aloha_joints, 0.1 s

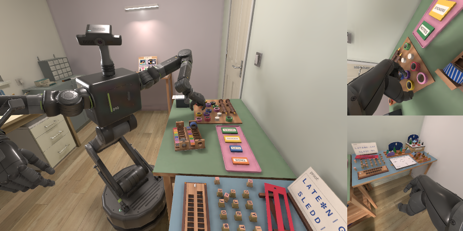R joints 65 115 -50 121 112 -47 34, 379 -414 224, 12 45 -88, 97 -26 0, 21, tips 15 21 125, 15 71 125, 6 43 75, -10 40 66, -21 39 60. L joints 145 65 -147 137 64 -98 98, 342 390 97, -29 29 -91, -75 -66 3, 34, tips 14 -13 124, 15 -80 125, 6 -44 74, -10 -41 66, -21 -39 60. Torso joints 203. Base. Camera 847 -412 547, -59 66 -46, 76 64 -6
[2.526, 1.135, -2.564, 2.392, 1.116, -1.714, 1.715, 0.36, 0.014, -0.013, 0.124, 0.015, -0.080, 0.125, 0.006, -0.044, 0.074, -0.010, -0.041, 0.066, -0.021, -0.039, 0.060, 1.141, 2.002, -0.871, 2.112, 1.952, -0.822, 0.588, 0.22, 0.015, 0.021, 0.125, 0.015, 0.071, 0.125, 0.006, 0.043, 0.075, -0.010, 0.040, 0.066, -0.021, 0.039, 0.060, 0.203, 0.000, 0.000, 0.000]

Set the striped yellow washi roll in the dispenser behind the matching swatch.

[2.581, 1.492, -2.515, 2.433, 0.946, -1.768, 1.475, 0.36, 0.015, -0.013, 0.124, 0.015, -0.080, 0.125, 0.006, -0.044, 0.074, -0.010, -0.041, 0.066, -0.021, -0.039, 0.060, 1.140, 2.002, -0.871, 2.113, 1.949, -0.821, 0.590, 0.22, 0.014, 0.022, 0.125, 0.016, 0.071, 0.125, 0.006, 0.043, 0.075, -0.010, 0.040, 0.066, -0.021, 0.039, 0.060, 0.204, 0.000, 0.000, 0.000]
